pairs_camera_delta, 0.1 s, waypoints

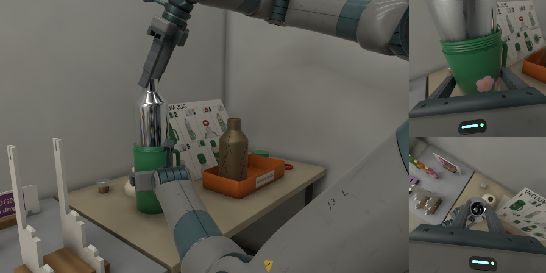R -149 -146 820, -42 84 33, 32 -20 93, 44. L -151 112 893, -32 4 95, 95 -6 32, 109. Camera 387, 0 -98 -21

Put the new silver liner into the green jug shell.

R: position x=+0 y=+72 z=+15 rotation rx=+0.0 ry=+0.0 rz=-0.6 grip=-10 | L: position x=+0 y=+0 z=+0 rotation rx=+0.4 ry=+0.0 rz=-0.1 grip=-10
